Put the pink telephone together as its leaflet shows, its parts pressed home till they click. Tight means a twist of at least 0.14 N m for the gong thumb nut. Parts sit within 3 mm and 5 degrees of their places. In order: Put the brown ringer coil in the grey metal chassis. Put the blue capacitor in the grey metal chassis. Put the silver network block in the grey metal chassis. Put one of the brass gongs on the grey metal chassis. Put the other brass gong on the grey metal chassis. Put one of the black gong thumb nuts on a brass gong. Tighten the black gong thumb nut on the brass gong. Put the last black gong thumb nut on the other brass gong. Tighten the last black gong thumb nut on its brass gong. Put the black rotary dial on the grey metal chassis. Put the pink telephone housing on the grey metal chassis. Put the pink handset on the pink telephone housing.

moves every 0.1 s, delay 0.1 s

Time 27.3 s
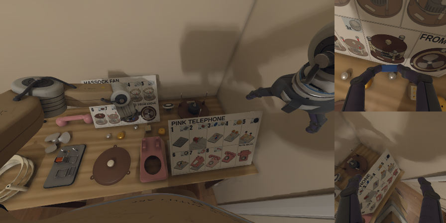C550 R572559301541585534564500423126t500426646i500574647e586473257 L445642358481588544592500539029t500522645i500476646e415553309

hold
hold
hold
Lt500465481i500552465
hold
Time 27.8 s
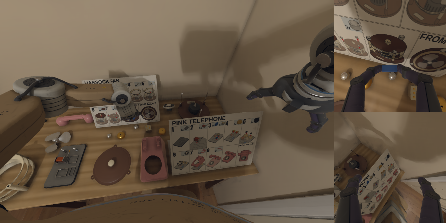C550 R573559301541585534564500423126t500426646i500574647e587474257 L446642359481588544592500538029t500522645i500476646e416553309

hold
hold
L491499490500497500500
L481499479500494500500
L472500469500490500500
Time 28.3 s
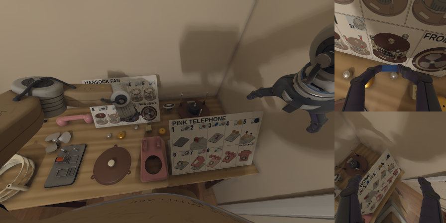C550 R573559301541585534564500423126t500426646i500574647e587474257 L443642356480588544591500541029t500522645i500476646e415554308

L469500465500486500500e482498496
L464501460500481500500e489490499
L460500456500476500500e493484501
L458500454500472500500e497480503
L456500452499470501500e499481503
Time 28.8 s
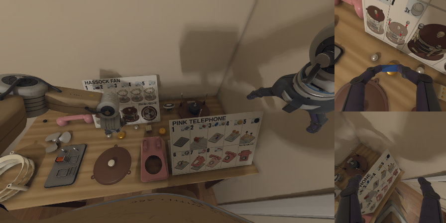C550 R573559301541585534564500423126t500426646i500574647e587474258 L425643337469588536574499567028t500522645i500476646e406551307

L456500453499470501500e498485501
L456500453499468501500e492487499
L457501454499469501500e482495494
L456501453499470501500e474499489
L457501454499472500500
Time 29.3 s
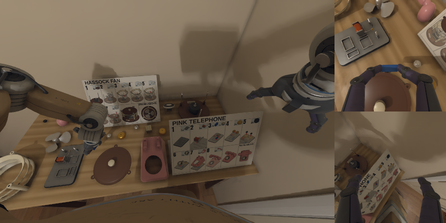C550 R573559301541585534564500423126t500426646i500574647e587474258 L402644313454588515530499595028t500522645i500476646e401544306

L461500458499476500500
L466500463499481500500
L471501468499485501500
L477505474500489501500
L483508480500492501500
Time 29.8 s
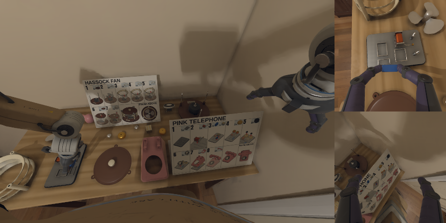C550 R573559301541585534564500423126t500426646i500574647e588474258 L384646294452588497494500600028t500522645i500476646e385544296

L490510488500495500500
L496509495
L500505498
L501501499
hold
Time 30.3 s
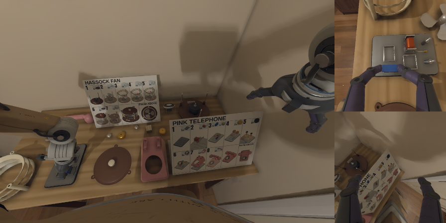C550 R573559301541585534564500423126t500426646i500574647e588474258 L380650289452588494488500599028t500522645i500476646e381547293

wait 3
L502498499
L503498500
hold
L501498499
hold
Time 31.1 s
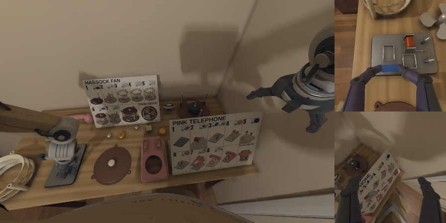C550 R573559301541585534564500423126t500426646i500574647e588474258 L381650290452588494489500599028t500522645i500476646e381547293

hold
L501503499
L501508500500499500500
L501510500e501510499
L501509499e498511496
L501507498e498510496
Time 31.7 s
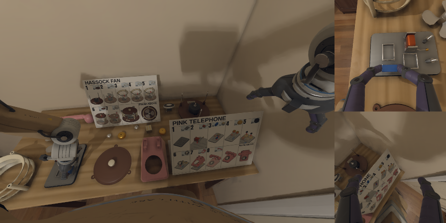C550 R573559301541585534564500423126t500426646i500574647e588474258 L381653290452588494488501599028t500522645i500476646e382550293

L501505499e500507498
L501505499
L501505499
L502506499
L501508499
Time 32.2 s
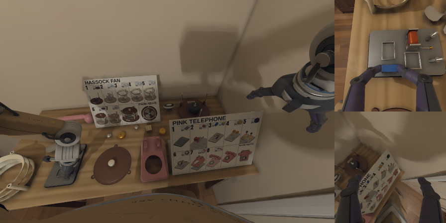C550 R573559301541585534564500423126t500426646i500574647e587474258 L380656290452588494488500599028t500522644i500476646e382553292

L501510499
L501512499t500464480i500551466e500509497
hold
L501511499
hold
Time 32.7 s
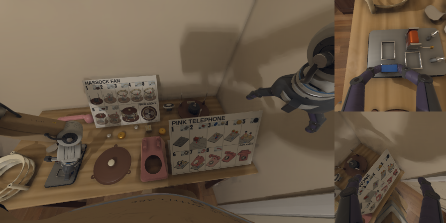C550 R573560302540585534564500423126t500426646i500574647e587474259 L380658290451587493488501599028t500521644i500476645e381555292

hold
L501504499t500481492i500530488
L501498499t500501500i500501501
L501497499t500502500i500498500
Lt500504500i500497500
Li500498500
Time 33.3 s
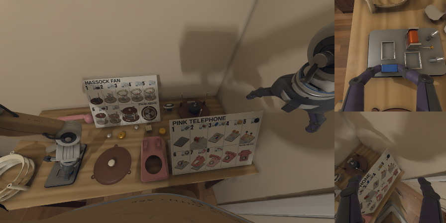C550 R573559302541585534564500423126t500426646i500574647e588474258 L381657290452588493488501599033t500523644i500474646e381554291

L501498498
Li500499500
Lt500502500
Lt500503501i500498500
Lt500504502i500498501
hold
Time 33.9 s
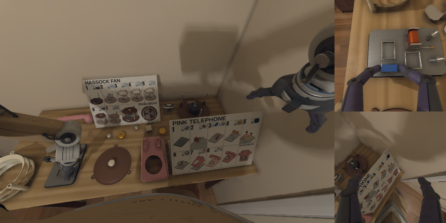C550 R573559301541585534564500423126t500426646i500574647e588474258 L381657290452588494488500599041t500529645i500471646e381554291

hold
L501488499500501500500t500501500
L505478502500503500500t500502500i500499500
L520477511500507499500
L536483521500511499500t500501500e529492526
L548489529500517499500e545493535
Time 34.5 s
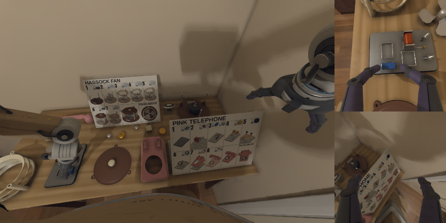C550 R573559301541585534564500423126t500426646i500574647e588474258 L384651292453588496492500600046t500532646i500469646e381551292

L553493533500521499500e554491535
L555494534500525499500e552491529
L555494533500527499500e547494521
L555494532500528498500e540497514
L556494534499530498500e536494511
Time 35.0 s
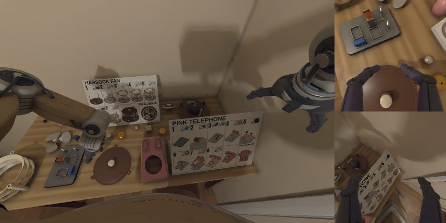C550 R573559301541585534564500423126t500426646i500574647e587474258 L410647309457589514531500595046t500532646i500469646e406547307

L554494534499530498500
L556494535499531498500
L554494534499530498500
L554494535499529498500
L553494534500526498500
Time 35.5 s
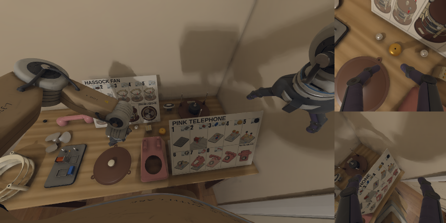C550 R573559301541585534564500423126t500426646i500574647e587474258 L439645327471591531575501566046t500532646i500469646e422544311

L551494532500523498500
L545495529500520498500
L539497526499516499500
L531501521500511499500
L523505514500507499500
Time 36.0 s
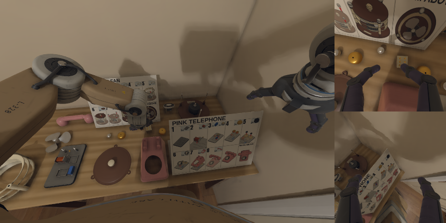C550 R573559301541585534564500423126t500426646i500574647e587474258 L464643344486592537595501532046t500532646i500469646e434542312

L512508507500505499500
L504509503
L500506500
L499502499
hold
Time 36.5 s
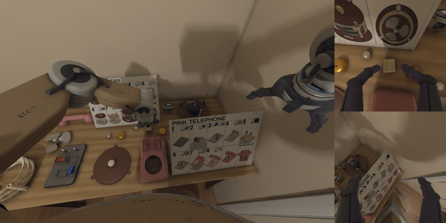C550 R573559301541585534564500423126t500426646i500574647e587474257 L471647348490592537597500525046t500532646i500469646e440546311

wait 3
L499499499
hold
hold
L497507499e498511499
L496515499e495520497
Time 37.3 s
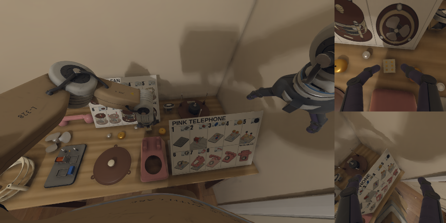C550 R573559301541585534564500423126t500426646i500574647e587474258 L471648348490592538597500525046t500532646i500469646e439546311

L497518499500499500500
L498516500t500494500i500506500
L499513499501500500500t500488500i500512500
L500507499t500494500i500505500
L500503498t500489497i500516496
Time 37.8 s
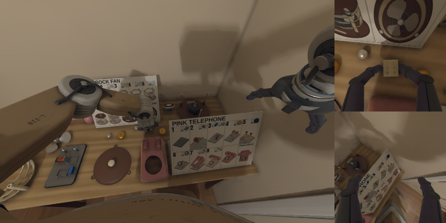C550 R573560301541585534564500423126t500426646i500574647e587474258 L470657348490592538597500526033t500525646i500476647e439554309

Lt500478490i500532485
Lt500466481i500548469
Lt500465480i500549467
L499496499t500464480i500550466
L498487498500499500500
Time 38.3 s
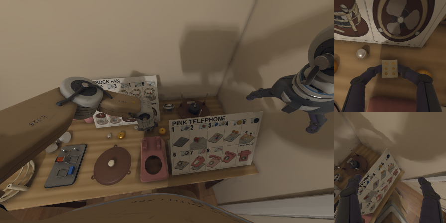C550 R573560301541585534564500423126t500426646i500574647e587474258 L470658348490592538597500526027t500521644i500478645e439555309

L494479497500497500500
L480479490500493500500
L463484482500488500500
L450488475500483500500
L444491473500479500500
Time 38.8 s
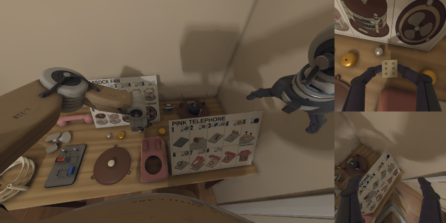C550 R573560301541585534564500423126t500426646i500574647e587474258 L459650343486592537593500537027t500521644i500478645e431550311

L441492471499475500500
L441492471499472500500
L442492472499471501500
L440492471499469501500e466494492
L440492471500469501500e465492490
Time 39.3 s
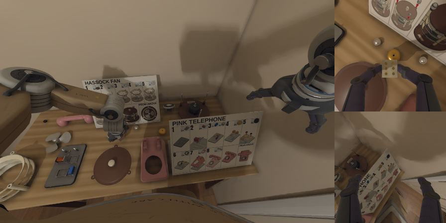C550 R573560301541585534564500423126t500426646i500574647e587474258 L430646329471592526567499575027t500521644i500478645e411548309

L440492471500469501500e467486489
L441492472499470501500
L441492472499470501500
L442492472499473500500
L447492474500478500500
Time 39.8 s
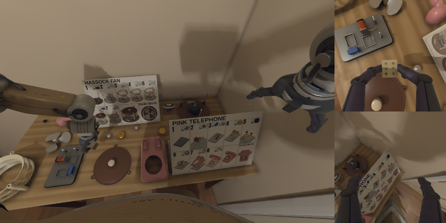C550 R573559301541585534564500423126t500426646i500574647e588474258 L399642315461592508519500598027t500521644i500478645e391542301

L453493476500482501500
L460495479500485501500
L468499484500489501500
L475504487499492500500
L485507492
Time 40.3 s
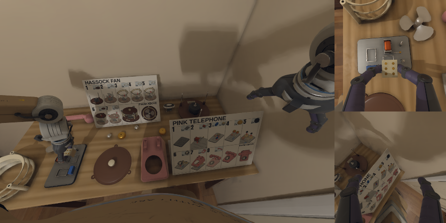C550 R573559301541585534564500423126t500426646i500574647e588474258 L377641305461592497492500600027t500521644i500478645e374540287

L494508496500498501500
L499505499
hold
L501498499
Lt500465481i500551465
hold
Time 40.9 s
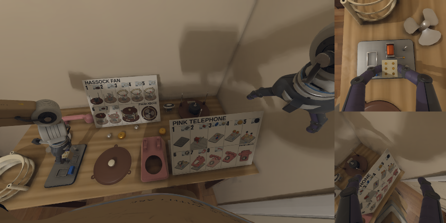C550 R573559301541585534564500423126t500426646i500574647e588474258 L374645303460592495489500599027t500521644i500478645e373542285

hold
L502498499
L503497499
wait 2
L501498499
hold
L501503499500500499500
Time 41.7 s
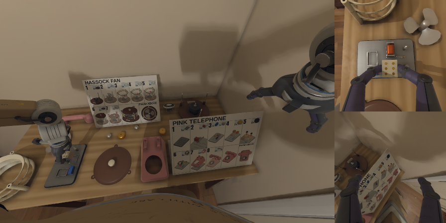C550 R573559301541585534564500423126t500426646i500574647e588474258 L375644303460592495489500599026t500521644i500478645e373542285

L500511500501499498500
L500516500e501513499
L500515500501499499500e501513499
L501512499e503511501
L501508499
